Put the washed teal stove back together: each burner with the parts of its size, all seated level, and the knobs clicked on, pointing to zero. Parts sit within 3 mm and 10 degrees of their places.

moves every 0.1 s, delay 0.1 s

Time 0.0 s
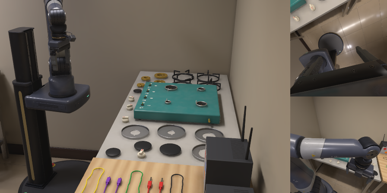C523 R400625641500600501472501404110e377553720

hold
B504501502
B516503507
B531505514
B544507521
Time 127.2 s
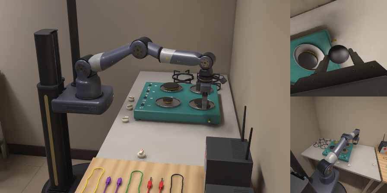C523 R572675636499600501485501401065e495608672

R499499501 B500559500
B500563500
B500566499
B500567499
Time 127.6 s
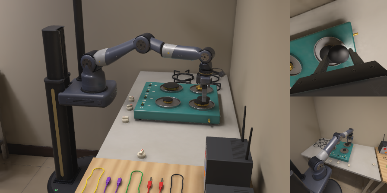C523 R575675661499600501485501401065e499608697

B500568500
B500565500
B500564499
B500559499
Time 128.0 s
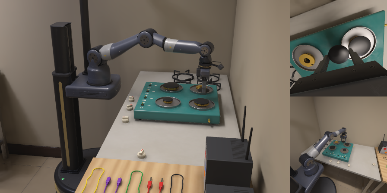C523 R580675690499600501485500401065e504608725

B500552500
B500545500
B500538500
B500529500
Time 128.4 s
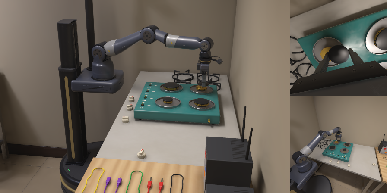C523 R583675713499600500484500401065e507608748

B500518500
B500508500
hold
hold
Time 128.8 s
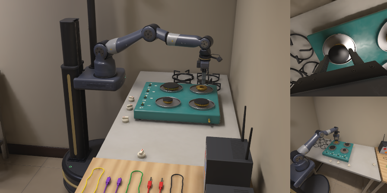C523 R585675722499600500484500401065e509608757

hold
hold
R496502502
R494506503
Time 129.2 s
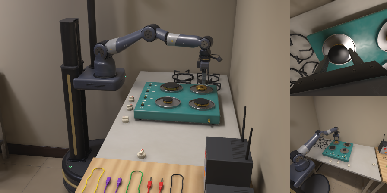C523 R585675721499600501484501401065e509608757

R494507503500499500500
R496507502
R497508501
R498510500
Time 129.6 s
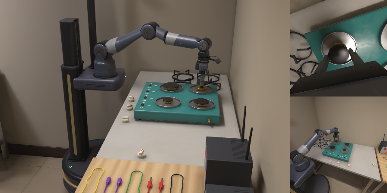C523 R583679722499600501485501401065e508605758

R499510500
R500509500
R499505500
hold
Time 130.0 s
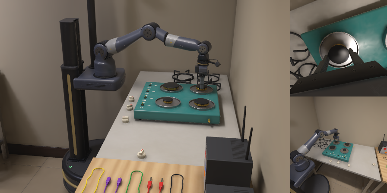C523 R583683722499600501485501401065e508607757

R499499500
hold
R499499501500500500511
hold
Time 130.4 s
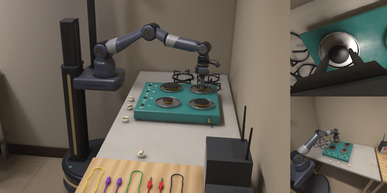C523 R583684722499600501485501401066e508607757

R499499500
hold
hold
hold
R499490502
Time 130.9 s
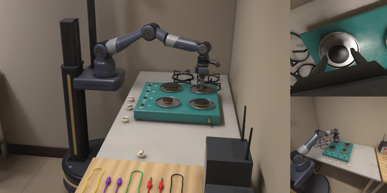C523 R583684722499600501485501401076e508607757

R500482507500501500500
R502481522499503499500
R504485538499505499460
R505491547500506500460
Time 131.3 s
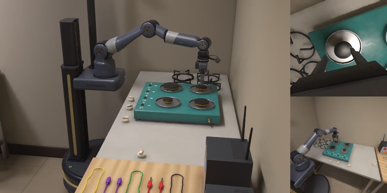C523 R584678729500600500482500402076e507603760

R506498550501507500460
R507506551500507500460
R506510550500506500465
R506514549500506500500
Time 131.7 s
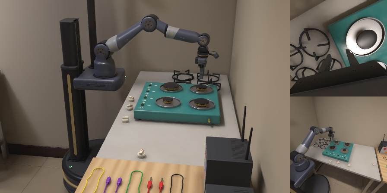C523 R587678750500600500472500404044e508597771

R506516547501506500500
R506520546501506500500
R505521543500506500500
R503516533500504500500
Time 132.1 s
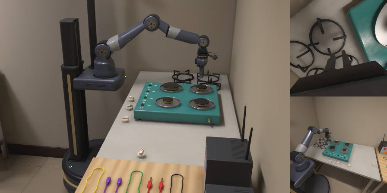C523 R590686771499600500464500407022e510597781

R502511521500503500500
R501505510
hold
hold
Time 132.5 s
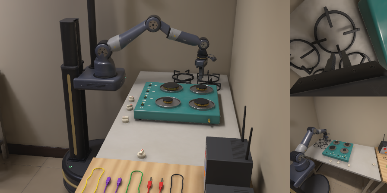C523 R591691779499600499460499408022e513600786

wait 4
R499499499
hold
hold
hold
R498504499
R497509498501501499500
